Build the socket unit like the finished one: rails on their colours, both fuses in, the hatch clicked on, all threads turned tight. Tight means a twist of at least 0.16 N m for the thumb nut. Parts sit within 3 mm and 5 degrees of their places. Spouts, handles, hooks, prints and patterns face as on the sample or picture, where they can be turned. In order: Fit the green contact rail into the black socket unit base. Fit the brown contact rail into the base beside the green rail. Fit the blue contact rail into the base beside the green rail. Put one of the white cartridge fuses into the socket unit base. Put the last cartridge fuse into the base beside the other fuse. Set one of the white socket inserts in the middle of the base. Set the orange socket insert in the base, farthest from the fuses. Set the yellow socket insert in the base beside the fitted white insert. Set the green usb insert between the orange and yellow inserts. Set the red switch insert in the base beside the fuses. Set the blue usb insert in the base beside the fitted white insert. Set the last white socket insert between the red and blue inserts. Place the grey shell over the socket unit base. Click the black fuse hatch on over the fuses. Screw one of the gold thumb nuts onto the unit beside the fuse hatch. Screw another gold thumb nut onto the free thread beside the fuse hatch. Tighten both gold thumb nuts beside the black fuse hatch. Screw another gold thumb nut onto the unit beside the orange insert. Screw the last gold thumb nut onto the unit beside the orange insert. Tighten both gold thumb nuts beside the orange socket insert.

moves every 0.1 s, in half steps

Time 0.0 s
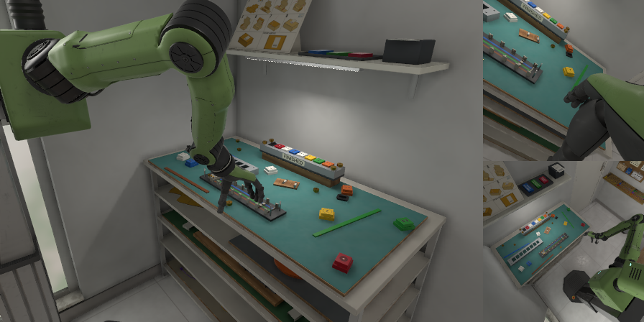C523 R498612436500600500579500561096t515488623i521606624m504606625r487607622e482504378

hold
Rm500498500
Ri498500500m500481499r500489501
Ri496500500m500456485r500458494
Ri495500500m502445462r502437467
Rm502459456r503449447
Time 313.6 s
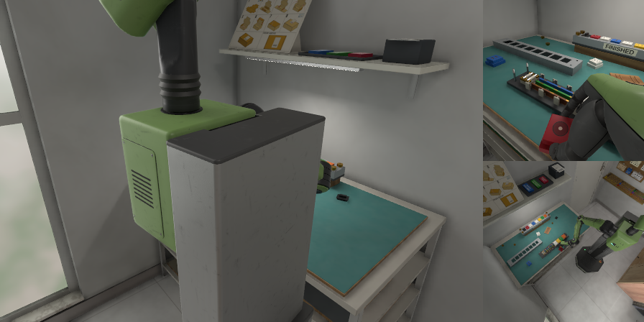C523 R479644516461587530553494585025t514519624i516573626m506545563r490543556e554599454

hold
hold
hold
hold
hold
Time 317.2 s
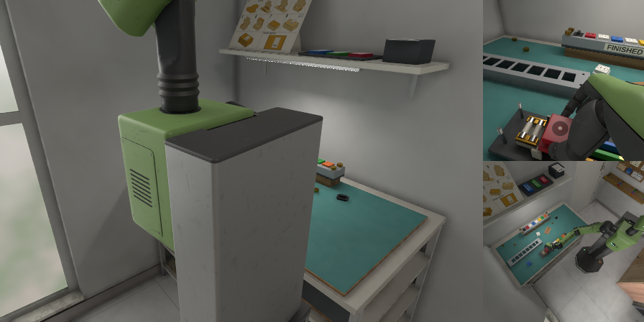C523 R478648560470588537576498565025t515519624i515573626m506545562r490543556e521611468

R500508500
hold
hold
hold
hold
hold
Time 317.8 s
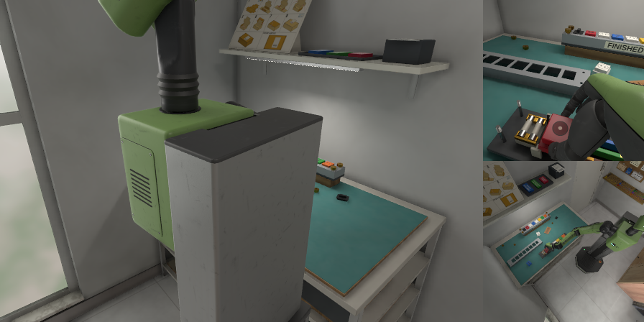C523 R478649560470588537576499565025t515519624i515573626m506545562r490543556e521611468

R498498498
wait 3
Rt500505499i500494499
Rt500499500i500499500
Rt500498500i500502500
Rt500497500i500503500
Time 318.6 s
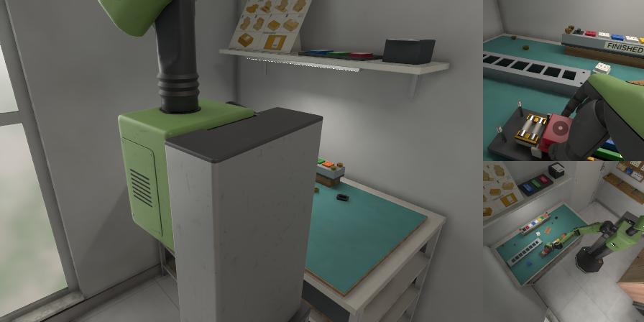C523 R478649560470588537576499565027t514518624i515575626m506545562r490543556e521611468

Rt500496500i500504500
Rt500493500i500507500m500499503r500499502
Rt500495500m500498507r500498506
Rt501497500m500499509r500497507
Rm500499507r500498506
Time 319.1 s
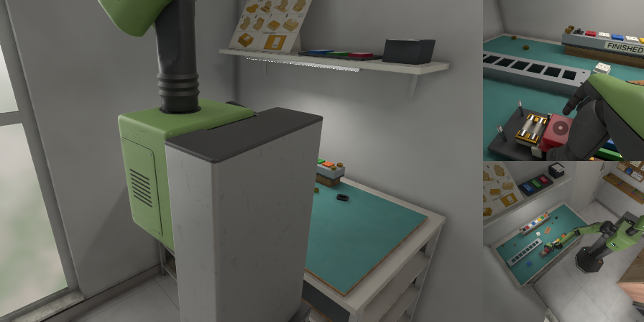C523 R478649560470588537576499565036t515512624i515582626m506543570r490541562e521611468

Rm500501505r500499504
Rr500500503
Rm500501502
Rm500500501
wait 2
R500484500502500500500t500499500i500501500
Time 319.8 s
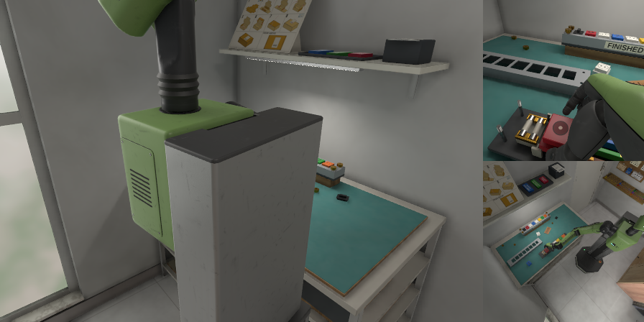C523 R478649560470588537576499565037t515511624i515582626m506544574r490540566e521611468

R500468500504502497500
R500464498
R498468498502502498500
R498482500
hold
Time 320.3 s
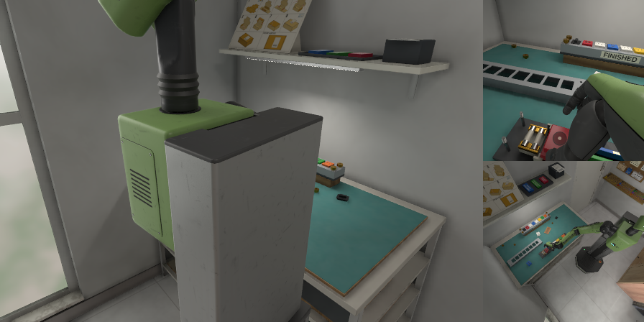C523 R478641560472588539577497564038t515511624i515583626m506544574r490540566e521609469

hold
hold
hold
B503500500
B513500499
B526500497
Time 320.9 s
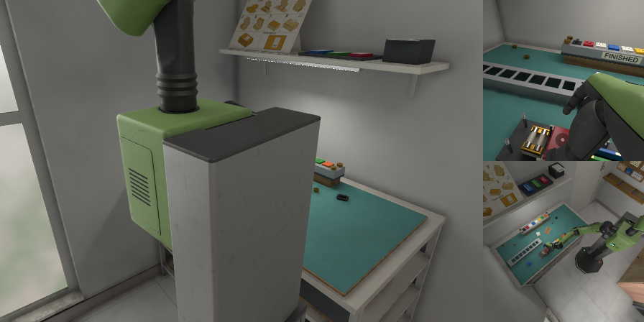C523 R476641562471587539577497564038t515511624i515583626m506544574r490540566e520609471

B539500496
R495504505 B550500495
B557500493
B560500492
B560499493
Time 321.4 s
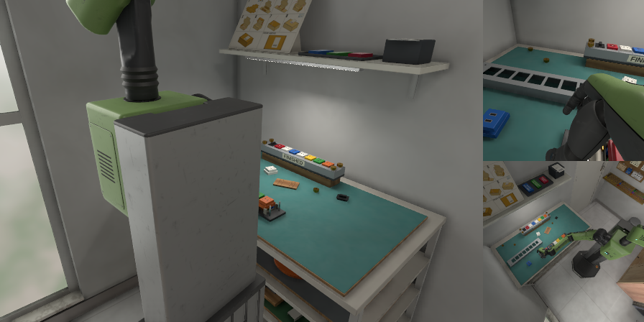C523 R458641582473588540579497562038t515511624i515583626m506544574r490540566e502609488

B556500493
B550500495
B540500496
B528500496
B514500498
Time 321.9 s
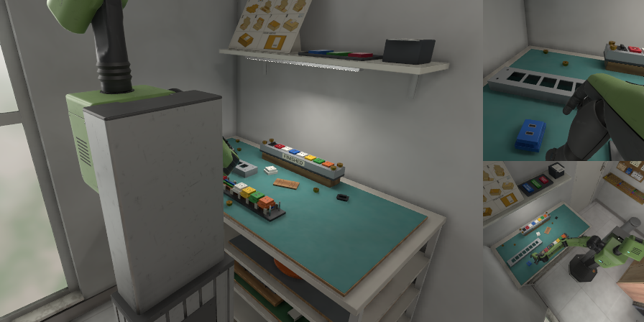C523 R445642598474588540580496560038t515511624i515583626m506544574r490540566e486609505

hold
hold
hold
hold
R496502503
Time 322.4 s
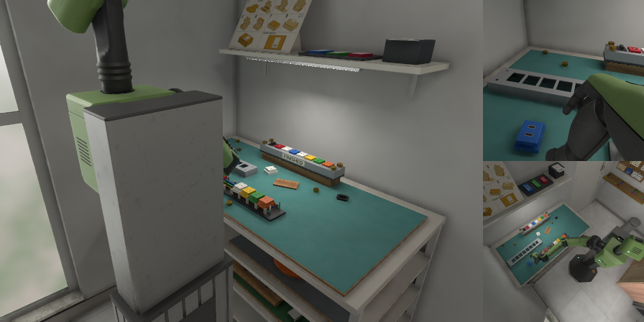C523 R446641597473588540580497560038t515511624i515583626m506544574r490540566e486609505

R496502511495496497500
R491502520492492491500
R485504529488488488500
R481510538486486488500
R478518545493486497500
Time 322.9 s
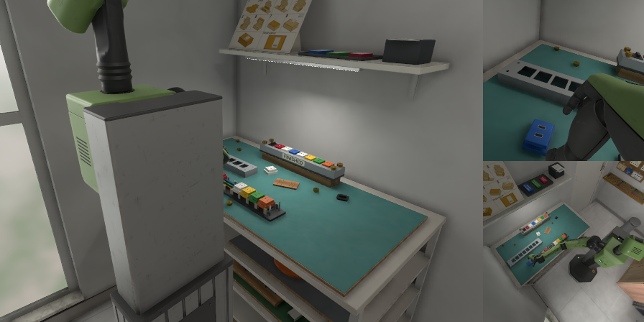C523 R442644605477593529573497568038t515510624i515583626m506544574r490540566e476608510

R478524547503490508500
R484524535508494511500
R490518524508498511500
R496510511
R498504502
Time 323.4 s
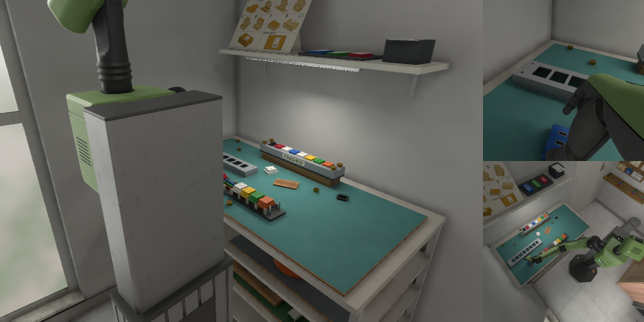C523 R439648612469589532570499571038t515510624i515583626m506544574r490540566e470607512

R500500500
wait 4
R502500500
hold
hold
hold
R502514498500500502500
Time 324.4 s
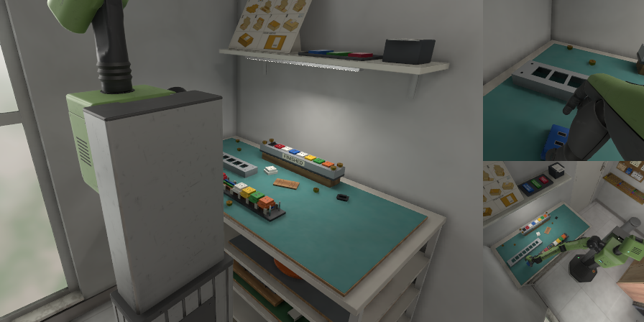C523 R439649612469589532571499571038t515510624i515583626m506544574r490540566e470607512

R503530495
R501534496501498504500
R502530500503498504500
R502520500
hold
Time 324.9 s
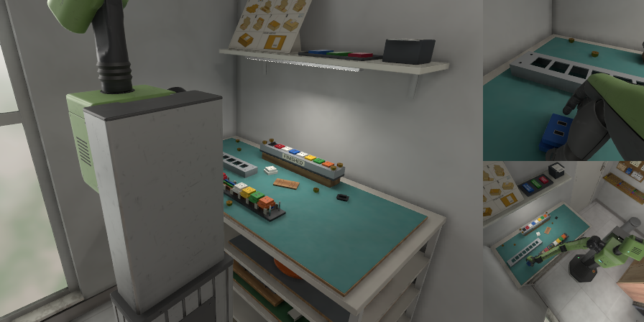C523 R440656611466588533570500572038t515510624i515583626m506544574r490540566e470609510

R500498500500500500500
R500498500
Rt500504500i500496500
Rt500505500
Rt500505500i500496500
Rt500504500i500495500
Rt500504500i500495500
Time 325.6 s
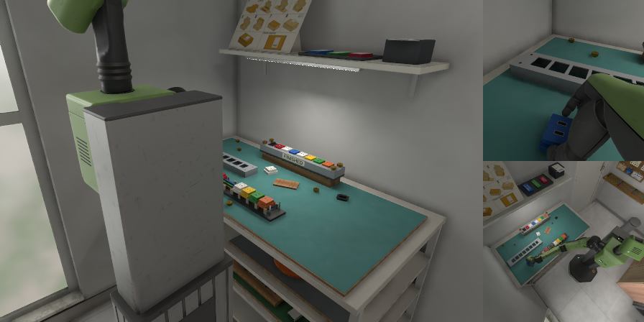C523 R440656612466588533570500572031t515516624i515578626m506544574r490540566e470609510

Ri500494500
Rt500504500i500494500
Rt500504500i500494500
Rt500505500i500494499
Rt501514497i502486496m500500497r500500498
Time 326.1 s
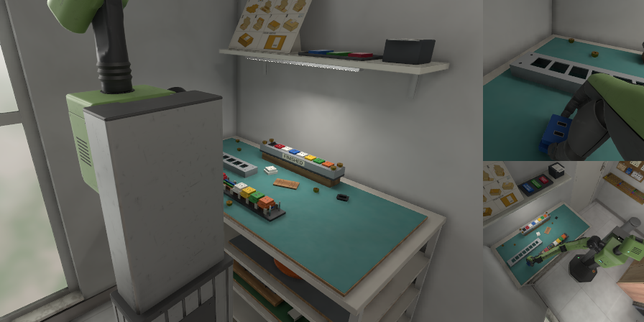C523 R440656612466588533570500572025t515518625i515573626m506543574r490540566e470609510

Rt502523494i503477493r500500497
Rt502525494i503477493m500500497
Rt501525494i503475493m500500497r500500497
Rm500500497r500500497
Rm500500497
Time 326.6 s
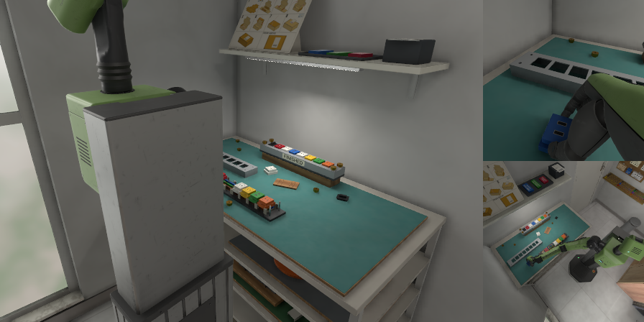C523 R440656612466588533570500572024t516520624i515573625m506544568r490540561e470609510

Rm500500497r500500497
hold
R500496498m500500497r500501497
R498474498502502498500
R500450500
R500442500504504497500m500501498r500501499
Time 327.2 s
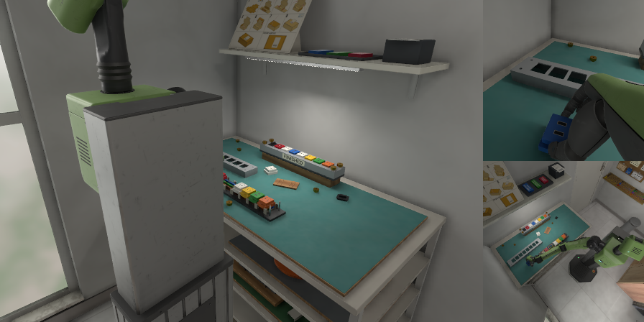C523 R440650612468588534571499571024t516520624i515573625m506544564r490541557e472608511

R498450498502502498500
R498468500
Rr499501499
R500500500500500500500
hold
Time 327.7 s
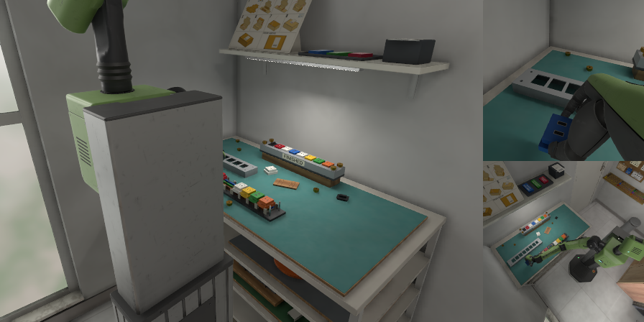C523 R440643612469588535571497570024t516520624i515573625m506545563r489543556e473607512

hold
hold
R498500498 B497500498
B487500494
B473500488
